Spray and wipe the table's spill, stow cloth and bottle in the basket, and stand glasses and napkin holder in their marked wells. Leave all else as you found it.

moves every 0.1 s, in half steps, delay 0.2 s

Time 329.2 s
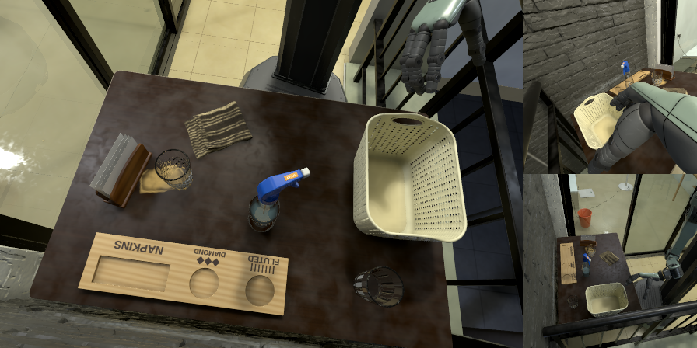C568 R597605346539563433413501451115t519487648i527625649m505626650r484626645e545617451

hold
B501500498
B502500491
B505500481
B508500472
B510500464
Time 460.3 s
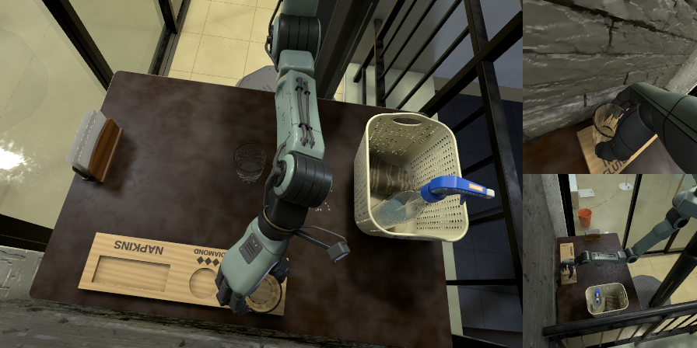C568 R507650249520593469416500446070t519512649i527602650m505601650r484596645e524615371

R500500500t501497500
hold
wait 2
R496478507
R491456516t500498500i500502500m501502500r500503500
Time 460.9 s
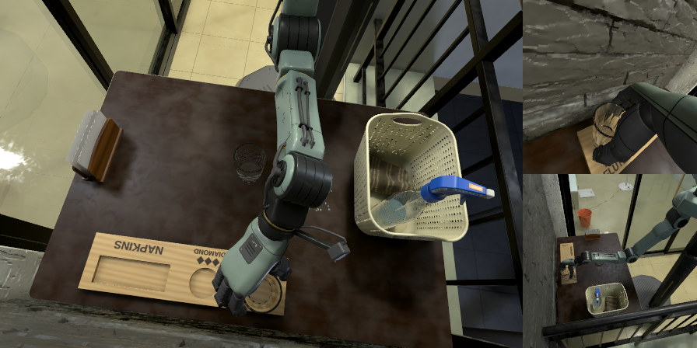C568 R507650249520593469416500446082t520506649i528607650m505607650r484607645e524615371

R486446523t500495500i500505500m501506500r500506500
R484448533498502499500t500491500i500508500m500509500r500509500
R483456555497506501500m500507500
R486468577497512501500
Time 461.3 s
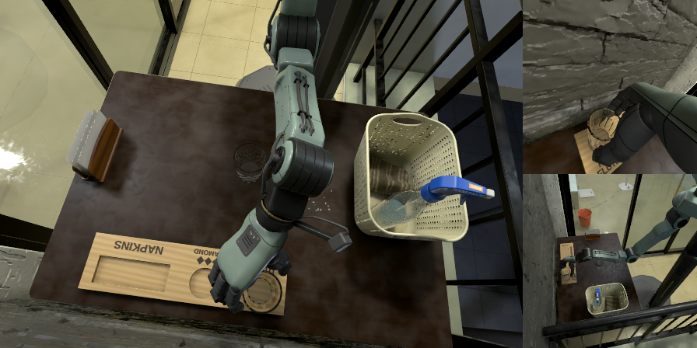C568 R505641253520593468416500446089t520502649i528610650m505610650r484611645e523617373

R490480593497516501500
R494488601498516499500
R495496603501516498500
R496500601503516499500
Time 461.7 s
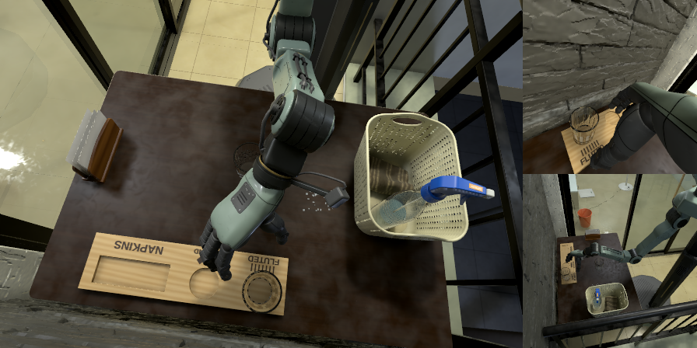C568 R502635267516592464412498453100t520496649i528615650m505615650r484616645e523624382

R496502601503514499500
R495504603503514499500
R495506603504514499500
R496506601504512499500
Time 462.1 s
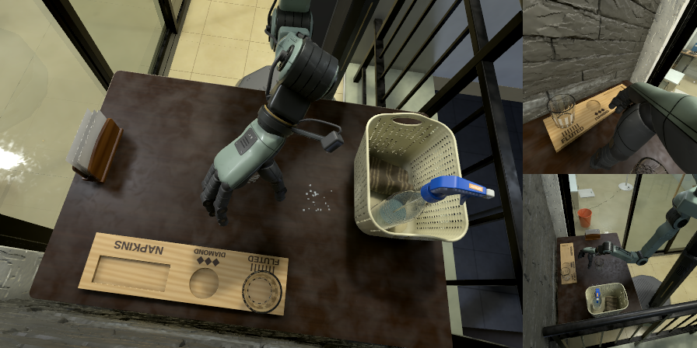C568 R501634292512592462406498465100t520496649i528615650m505616650r484616645e525633402

R495506597504510499500
R495506591504510499500
R496504572503510499500
R496504551
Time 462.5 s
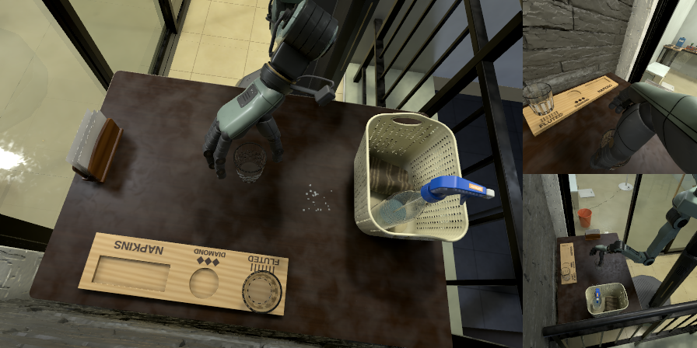C568 R500635312510592462404499473100t520496649i528615650m505616650r484616645e526637413

R499504525502502501500
R500502506
hold
R500500500
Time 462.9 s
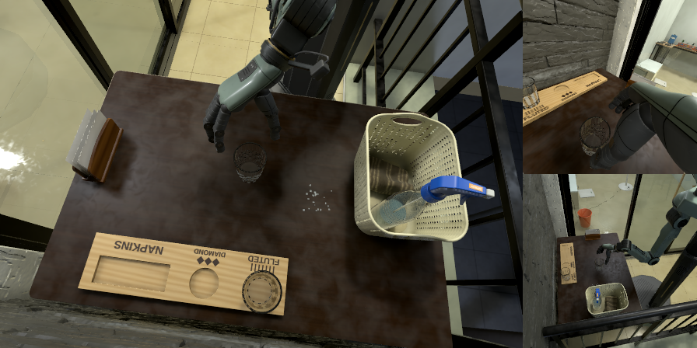C568 R499636324508592462403500478100t520496649i528615650m505616650r484616645e526638423

hold
hold
R500502500
hold
hold
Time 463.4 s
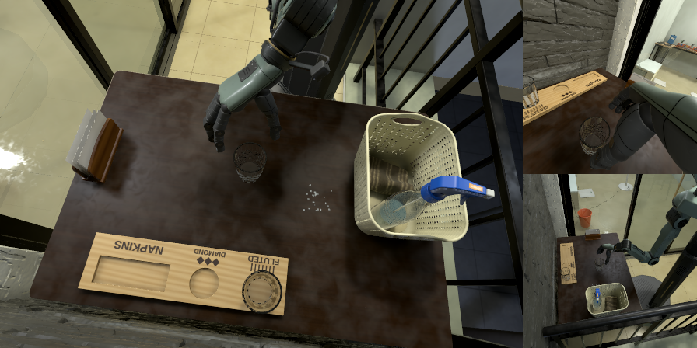C568 R499636324508593463402500478100t520496649i528615650m505616650r484616645e527638423

hold
R504522493500502500500
R508544482t500501500i500498500m500498500r500498500
R507556477t500504500i500495500m500494500r500495500
R505556478501500498500t500508500i500492500m500491500r500492500
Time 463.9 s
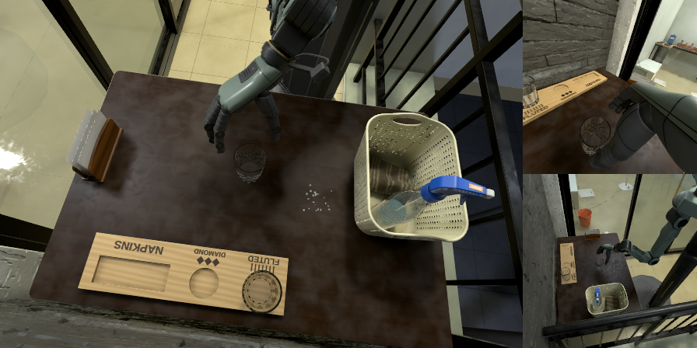C568 R500638323508593463402500478100t520496649i528615650m505616650r484616645e527639423

R503548482t500510500i500490500m500490500r500490500
R502536486500500500500t500511500i500489500m500489500r500489500
R502520492t500510500i500489500m500489500r500489500
Rt500510500i500489500m500489500r500489500
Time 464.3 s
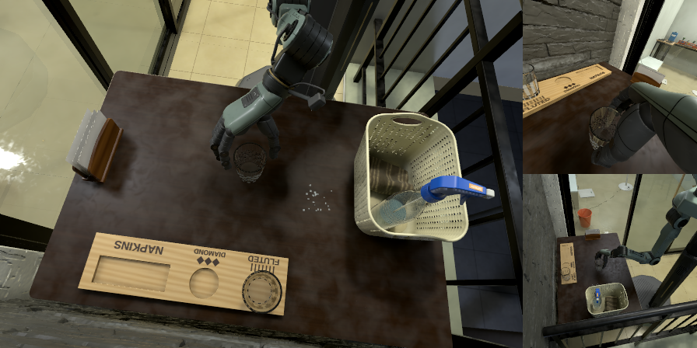C568 R501651318509593464402501479081t520505649i527605650m505605650r484607645e527639425

Rt500509500i500495500m500495500r500495500
Rt500497500i500501500m500495500r500495500
Rt500501500i500498500m500499500r500496500
Rt500507499i500494499m500498499
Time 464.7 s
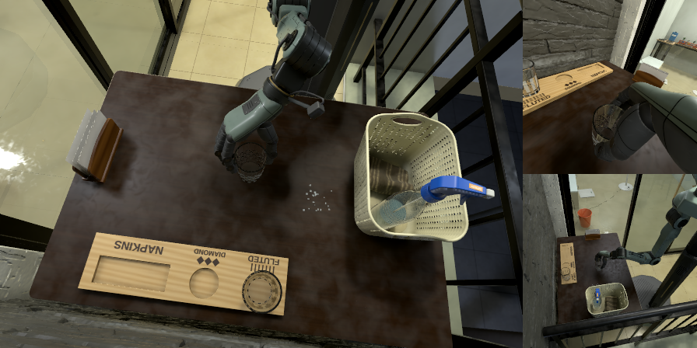C568 R501652317508593464402500479063t520513649i528596650m505596650r484596645e527639426

Rt501516498i499491499m500498499
Rm500497499r500499500
Rt501516498i499490499m500494499r500498500
Ri500489499m500493499r500496500
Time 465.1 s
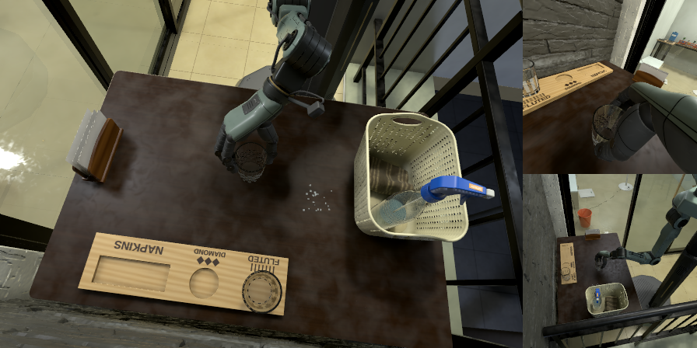C568 R501652317508593464402500479062t520514649i528595650m505595649r484592645e527639426

Rt500515499r500497500
hold
R500496500
R500478500
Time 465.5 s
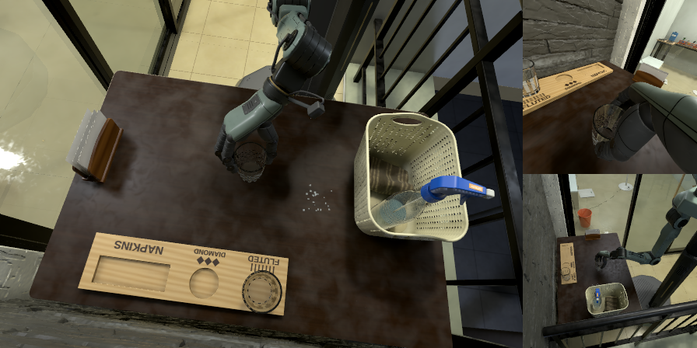C568 R501652317508593464402500479061t520514648i527595650m505594650r484588645e527639426

R497462495
R488464471500502500500
R479474445500504500500
R472476422500504500500
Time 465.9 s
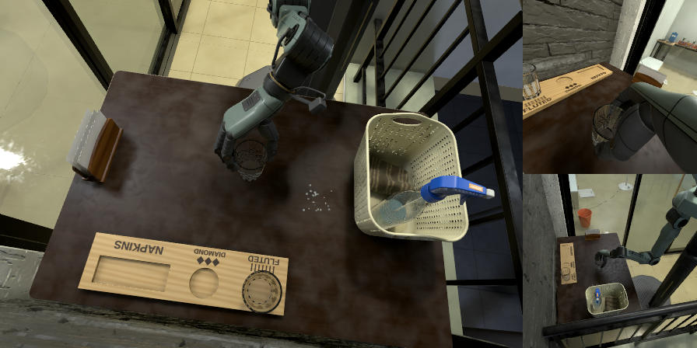C568 R501647316508593463402500479061t519514649i528595650m505594650r484588645e527638420

R466476408500504500500
R465478405500506500500
R465482405499506502500
R465486403497506501500
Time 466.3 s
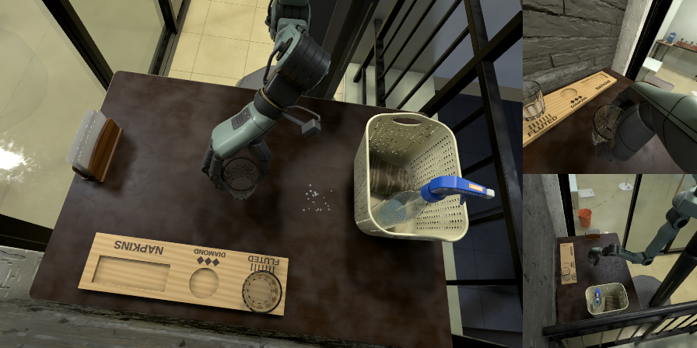C568 R494642298507593464402501482061t519514649i528595650m505594650r484588645e524633400

R465492403498508499500
R465498403498508499500t502516498
R467504404497508501500
R469508411497508501500
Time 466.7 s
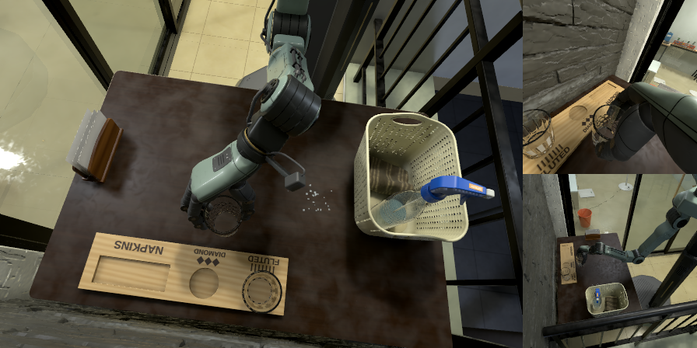C568 R486640277506593464401501487061t519514649i528595650m505594650r484588645e521623381

R473512420499508502500
R479514435499508502500
R484512451497508501500
R490508472
